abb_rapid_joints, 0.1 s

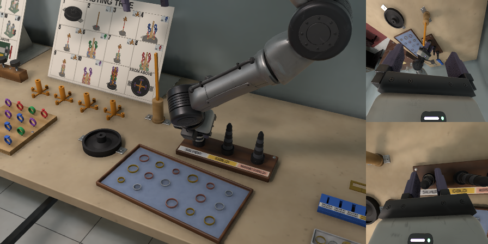R joints -3 36 -89 91 -46 -64 -64, 133 -190 65, 63 -2 -78, -3 -100 0, 34. L joints 23 20 -62 118 46 -102 117, 280 14 320, -20 -18 -96, 67 -74 0, 94. Torso joints 727. Base. Camera -669 -430 670, 77 27 -57, 34 -94 0
T_ROB_R: MoveAbsJ [-2.5,36.5,-88.9,90.6,-46.5,-63.9,-64.1], vmax, fine, tool0;
T_ROB_R: g_MoveTo 34.3;
T_ROB_L: MoveAbsJ [23.0,20.5,-62.4,118.1,46.1,-101.7,116.9], vmax, fine, tool0;
T_ROB_L: g_MoveTo 94.0;
Set_torso [727.4];
Set_base [0.0,0.0,0.0];

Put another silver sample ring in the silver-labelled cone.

T_ROB_R: MoveAbsJ [-5.6,36.3,-89.7,90.5,-49.7,-66.0,-62.3], vmax, fine, tool0;
Set_base [0.0,0.1,0.0];
